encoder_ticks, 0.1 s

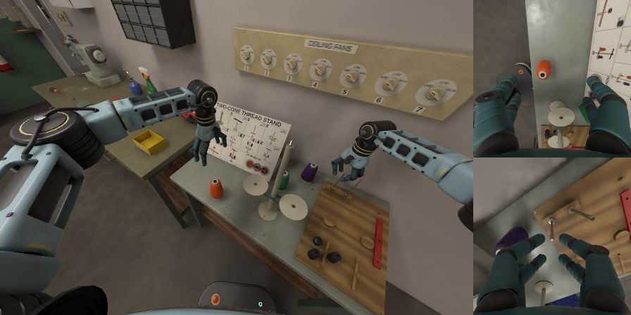R joints 82 50 -95 61 -89 78 -19, 563 -401 144, -1 0 -100, -87 -49 1, 20, tips 19 -18 131, 19 18 131, -19 18 131, -19 -17 131. L joints 94 28 -95 76 -85 88 17, 551 136 248, -1 0 -100, 86 -50 -1, 103, tips 19 60 131, 19 -59 131, -19 -59 132, -19 59 131. Torso joints 703. Base. Camera 134 5 675, 68 6 -74, 8 -100 0
2977,2618,967,2738,1037,2933,1835,20,19,-18,131,19,18,131,-19,18,131,-19,-17,131,3122,2372,963,2916,1080,3047,2244,103,19,60,131,19,-59,131,-19,-59,132,-19,59,131,703,0,0,2048

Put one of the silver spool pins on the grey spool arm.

2942,2601,963,2711,1035,2894,1827,20,19,-18,131,19,18,131,-19,18,131,-19,-18,131,3122,2373,963,2917,1080,3047,2244,102,19,60,132,19,-59,132,-19,-59,132,-19,59,132,703,0,0,2048
